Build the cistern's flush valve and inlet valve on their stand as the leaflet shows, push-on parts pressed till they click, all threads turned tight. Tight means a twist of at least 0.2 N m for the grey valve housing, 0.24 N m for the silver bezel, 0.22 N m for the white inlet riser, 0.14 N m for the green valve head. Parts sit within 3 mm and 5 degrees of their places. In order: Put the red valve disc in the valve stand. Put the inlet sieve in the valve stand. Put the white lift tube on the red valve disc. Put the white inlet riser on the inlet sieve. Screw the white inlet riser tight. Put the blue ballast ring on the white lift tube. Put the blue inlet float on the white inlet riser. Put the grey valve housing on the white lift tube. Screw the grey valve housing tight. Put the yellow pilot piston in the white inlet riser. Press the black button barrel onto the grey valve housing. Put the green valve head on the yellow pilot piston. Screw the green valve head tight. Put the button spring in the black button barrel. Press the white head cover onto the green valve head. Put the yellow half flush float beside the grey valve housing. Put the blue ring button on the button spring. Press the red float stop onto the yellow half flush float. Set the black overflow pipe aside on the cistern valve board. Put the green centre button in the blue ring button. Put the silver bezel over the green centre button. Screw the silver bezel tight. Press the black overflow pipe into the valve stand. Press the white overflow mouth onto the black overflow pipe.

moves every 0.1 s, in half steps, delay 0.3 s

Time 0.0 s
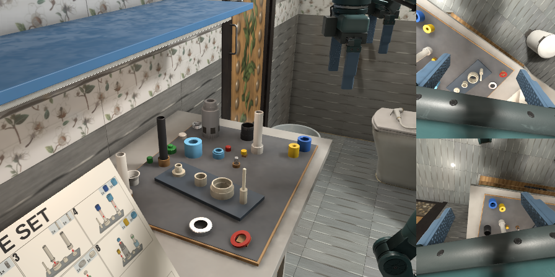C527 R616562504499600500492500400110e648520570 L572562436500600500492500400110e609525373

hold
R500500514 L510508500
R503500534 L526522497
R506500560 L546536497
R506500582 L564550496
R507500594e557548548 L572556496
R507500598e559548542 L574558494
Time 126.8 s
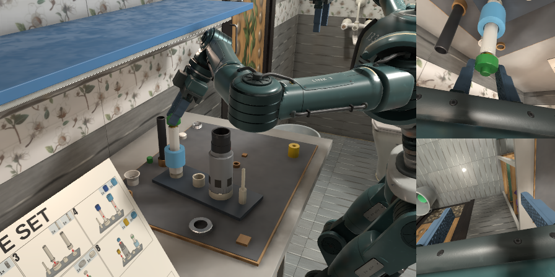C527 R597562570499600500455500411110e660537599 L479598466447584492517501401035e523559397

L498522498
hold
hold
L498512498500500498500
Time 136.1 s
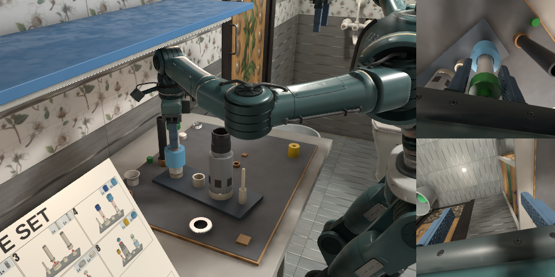C527 R597562570499600500455500411110e660537599 L481614467500600500490500599044e522566403

hold
hold
hold
L500500502500504500500
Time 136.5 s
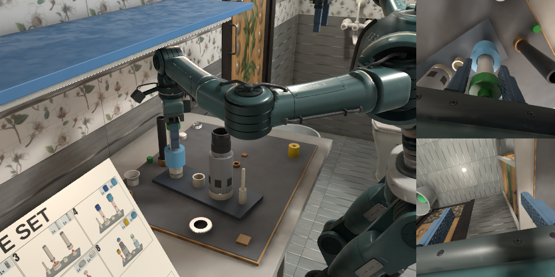C527 R597562570499600500455500411110e660537599 L481614467500600501483499599041e522566403

L500500502500524500495
L500500502500548500500
L500500502500576500500
L500500502500598500500
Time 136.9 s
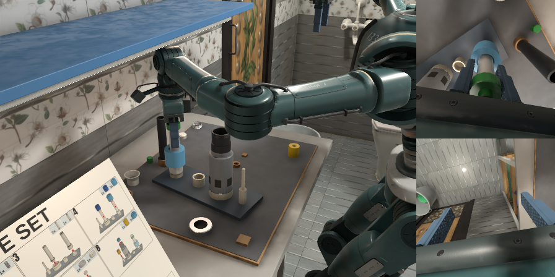C527 R597562570499600500455500411110e660537599 L481614466500600500486499599035e522566403

L500500502500608500500
L500500502500610500500
L500500502500610500500
L500500502500610500500
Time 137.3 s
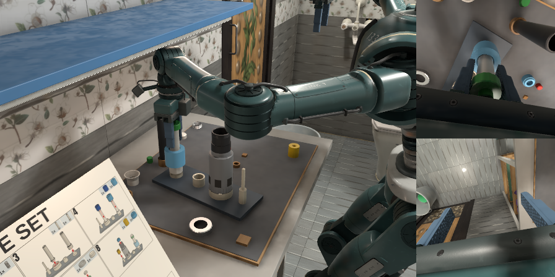C527 R597562570499600500455500411110e660537599 L481614466500600500543500590035e522566403

L500500502500610500500
L500500502500612500500
L500500502500612500500
L500500502500610500500
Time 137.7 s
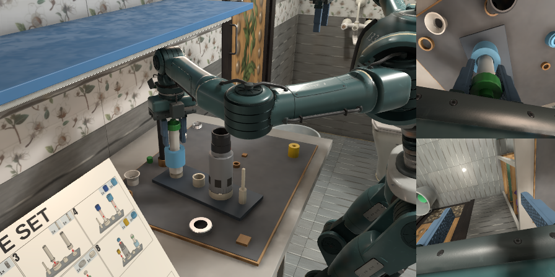C527 R597562570499600500455500411110e660537599 L481614466500600500595500532035e522565403

L500500502500610500500e498490502
L500500502500610500500
L500500502500610500500
L500500502500610500500
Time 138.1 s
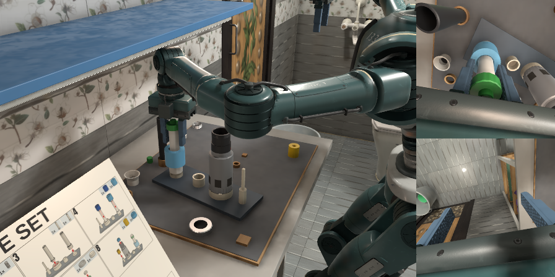C527 R597562570499600500455500411110e660537599 L481614466500600500589501454035e522565403

L500500502500610500500
L500500502500610500500
L500500502500610500500
L500500502500608500500
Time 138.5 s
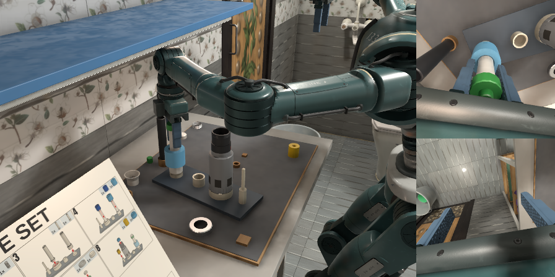C527 R597562570499600500455500411110e660537599 L481614467499600501539501408035e522564403

L500500502500590500500
L500500502500566500500
L500500502500536500500
L500500502500514500500
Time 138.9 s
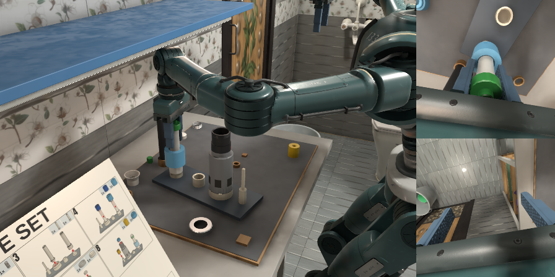C527 R597562570499600500455500411110e660537599 L481615467500600501454500411035e522564403

hold
hold
L500500502500480500510
L500500502500458500509
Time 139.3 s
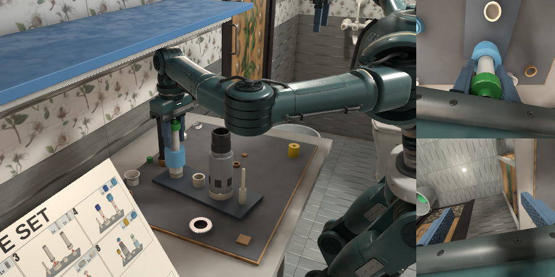C527 R597562570499600500455500411110e660537599 L481615467500600501435500424035e522564403

L500500500500428500500
L500500498500404500500
L500500498500394500500
L500500500500392500500e500498500
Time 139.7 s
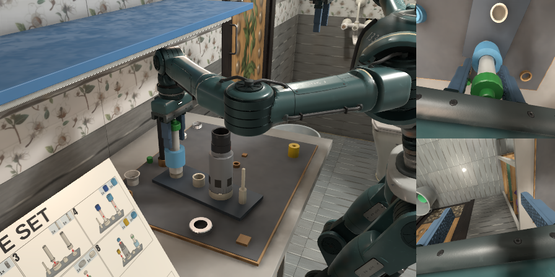C527 R597562570499600500455500411110e660537599 L481615467500600501452500412044e521564403

L500500500500390500500
L500500500500390500500
L500502500500392500500
L500500500500392500500
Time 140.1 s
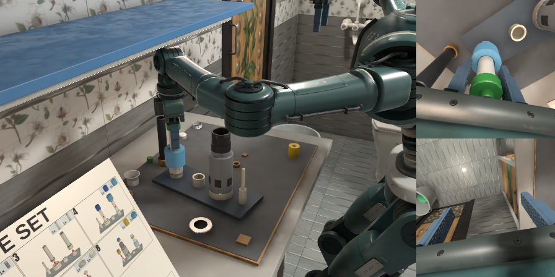C527 R597562570499600500455500411110e660537599 L481614467499600501527501404044e522564403

L500500500500390500500
L500500500500390500500
L500500500500392500500e498496502
L500500500500392500500
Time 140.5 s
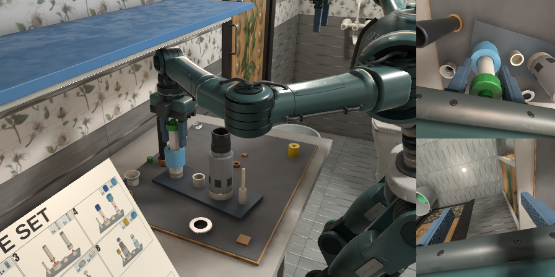C527 R597562570499600500455500411110e660537599 L481615467500600500588501452044e522565403

L500498500500390500500
L500500500500390500500
L500500500500392500500
L500500500500392500500
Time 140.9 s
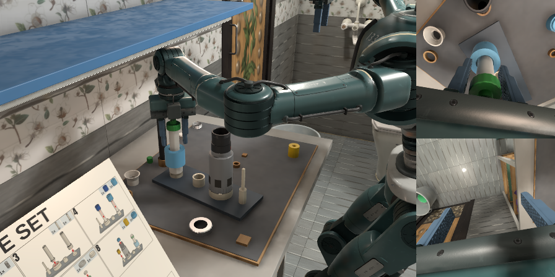C527 R597562570499600500455500411110e660537599 L481615467500600500595500530044e521565403

L500500500500390502500
L500500500500394500500
L500500500500408500500
L500500500500428500500
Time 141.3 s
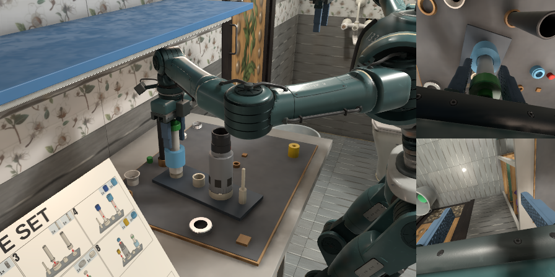C527 R597562570499600500455500411110e660537599 L481615467500600500545500589044e521565403

L500500500500460500500
L500500500500486500500
hold
L500500500500500500487
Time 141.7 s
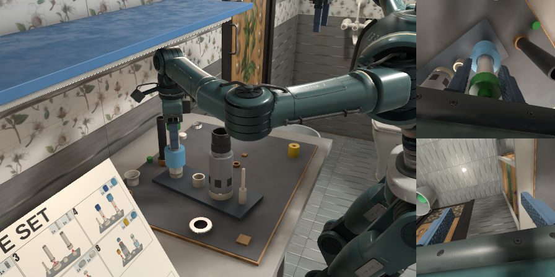C527 R597562570499600500455500411110e660537599 L481614467500600501486499599044e522566403

hold
L500500500
hold
L500500502500504500500
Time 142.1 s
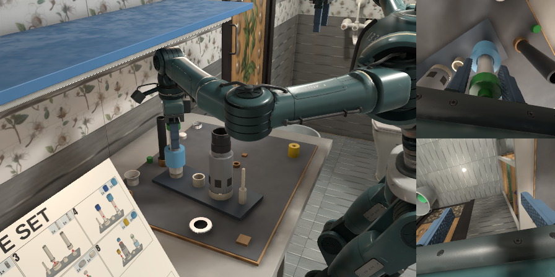C527 R597562570499600500455500411110e660537599 L481615467500600501483499599039e522566403

L500500502500524500495
L500500502500548500500
L500500502500576500500
L500500502500598500500
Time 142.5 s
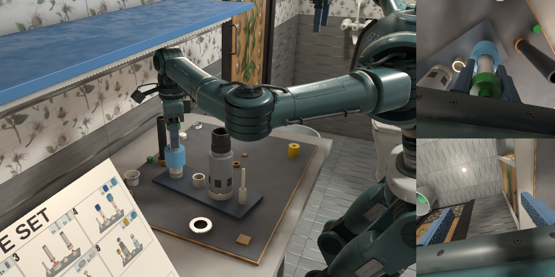C527 R597562570499600500455500411110e660537599 L481615467500600501486499599035e522566403

L500500502500608500500e498490502
L500500502500610500500
L500500502500610500500
L500500502500610500500
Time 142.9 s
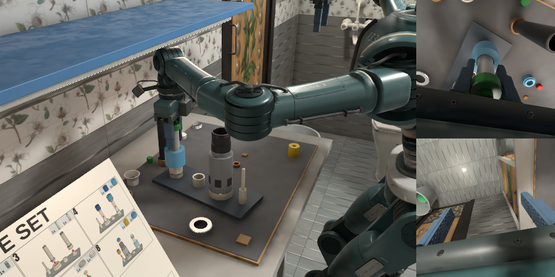C527 R597562570499600500455500411110e660537599 L481615467500600501544500590035e522566403

L500500502500610500500
L500500502500610500500
L500500502500610500500
L500500502500610500500
